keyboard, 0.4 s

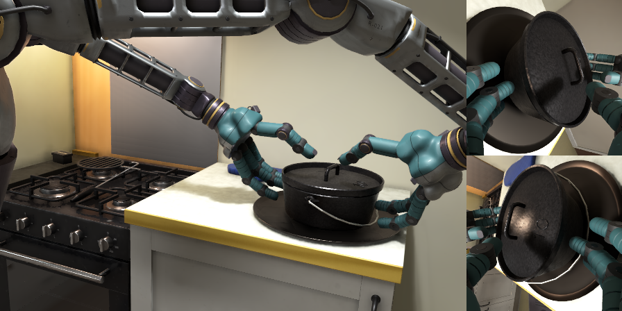R 356 312 1056, -45 55 70, 67 73 -13, 118, tips 0 -89 232, 37 87 235, 0 57 239, -37 87 235. L 170 310 1184, 83 54 -15, 36 -72 -59, 126, tips 0 88 232, 37 -86 234, 0 -66 239, -37 -88 235. Camera 432, 1 23 97, 100 -4 0

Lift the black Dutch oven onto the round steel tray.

R> d30 r42 s26 z30 middle 0 27 -4 L> a34 r41 w21 z23 middle 0 -19 -4
